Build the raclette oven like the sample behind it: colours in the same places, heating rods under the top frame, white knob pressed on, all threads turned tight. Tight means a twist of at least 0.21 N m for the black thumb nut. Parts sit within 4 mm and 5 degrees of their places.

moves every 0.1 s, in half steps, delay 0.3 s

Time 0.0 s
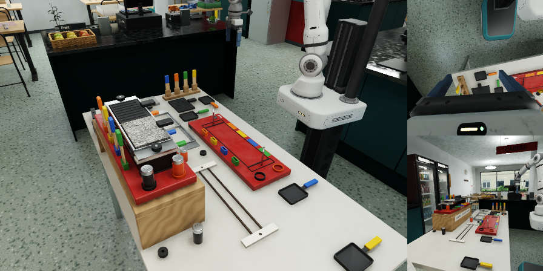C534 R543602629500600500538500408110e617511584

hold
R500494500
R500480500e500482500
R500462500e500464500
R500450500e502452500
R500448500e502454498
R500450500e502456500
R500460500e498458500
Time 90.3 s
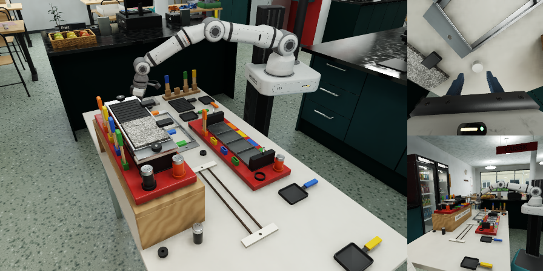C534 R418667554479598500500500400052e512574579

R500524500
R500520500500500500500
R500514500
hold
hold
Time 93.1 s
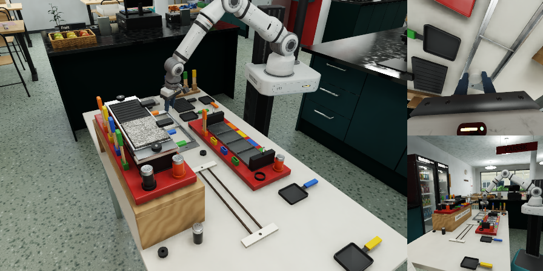C534 R465661549483598512442500419030e534535571

R612478491500542498500
R612478491500542498500
R612480491500542498500
R608486493500542500500
R598496493500540500500
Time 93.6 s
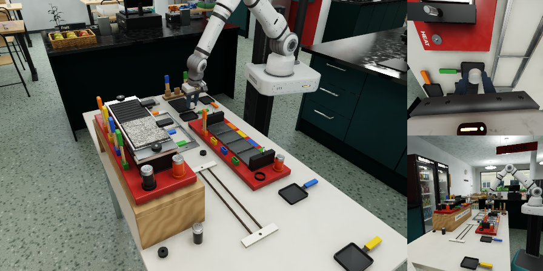C534 R493656547488598517416499445030e548522568

R566532495500526498500
R532564496
R510556500502502498500
hold
hold
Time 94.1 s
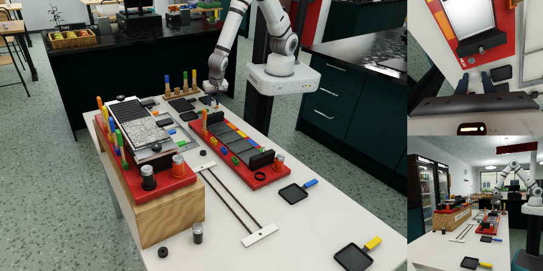C534 R516657546494598520404500473030e554521563

R500498500
hold
hold
hold
hold
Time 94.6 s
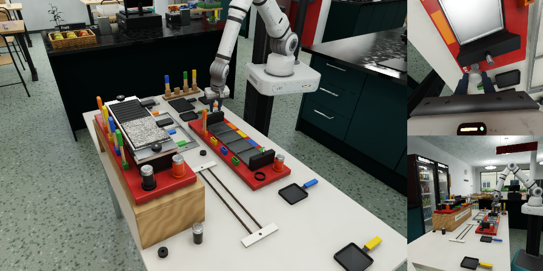C534 R517662546495598521404500473030e552522562

hold
R500512500
R502526498498500500500
R502530498
R502524500
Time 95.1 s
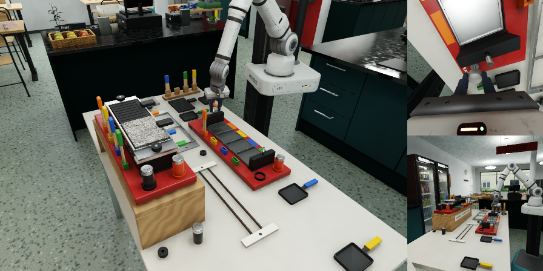C534 R517663546494598520404500473030e552523561

R500516500
R500512500
R500510500
R500512500
R500512500
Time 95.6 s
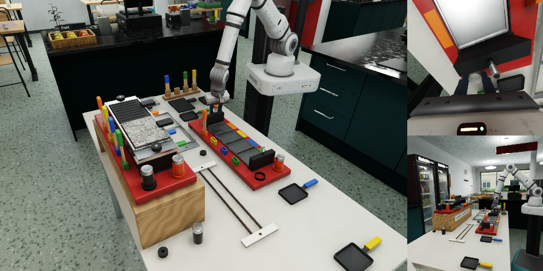C534 R517669546495598520404500473030e549527559

R500516500
R500520500
R500522500
hold
hold
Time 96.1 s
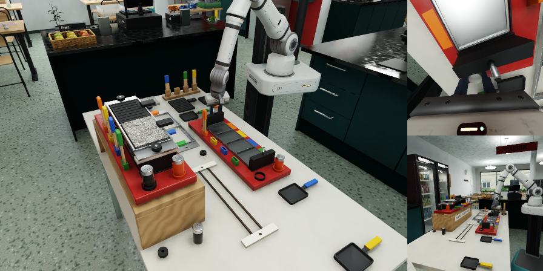C534 R517669546494598520404500473030e549527559

R500510500
R500502500
R500500500
hold
hold
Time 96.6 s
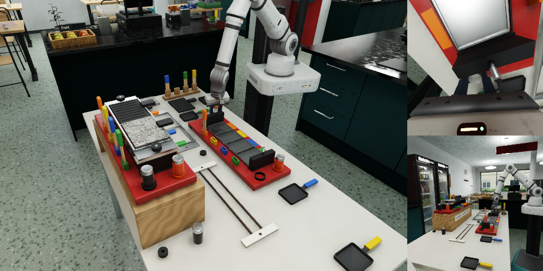C534 R517670546494598520404500473030e549527559

R500500500500500500510
hold
hold
hold
hold
hold
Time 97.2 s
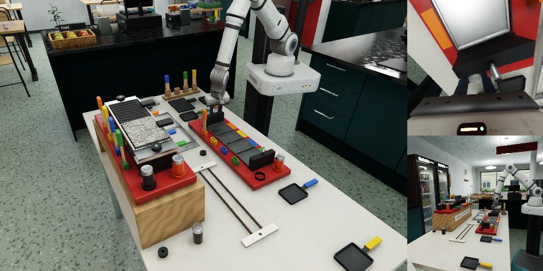C534 R517670546494598520404500473035e549527559

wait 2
R500476500
R500458500498500500500
R502464500488500497500
R502488500480500493500
R498502500474500491500
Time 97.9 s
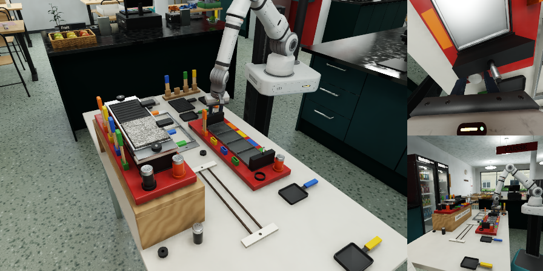C534 R517667546494598520404500473040e551524561

R500504500474500493500
R500500500482500497500
R500500500
hold
hold
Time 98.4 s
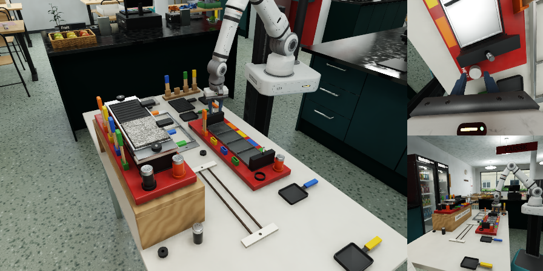C534 R517664546499600501404500473040e549521568

R500500500500500500470
hold
hold
hold
hold
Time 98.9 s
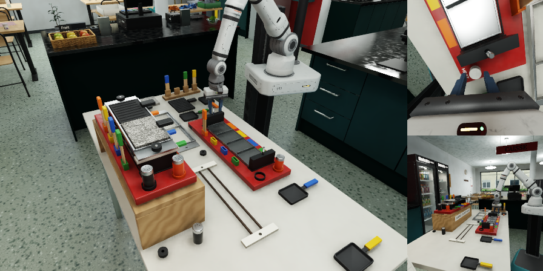C534 R517664546500600500404500473038e549521568

hold
hold
hold
R500504500
R500510500
R500512500
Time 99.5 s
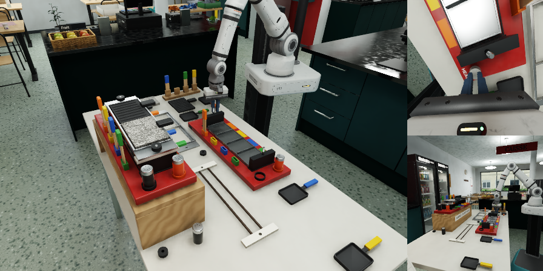C534 R517664546500600500404500473010e549521568

R500512500
R500512500
R500512500
R500518500
R500522500
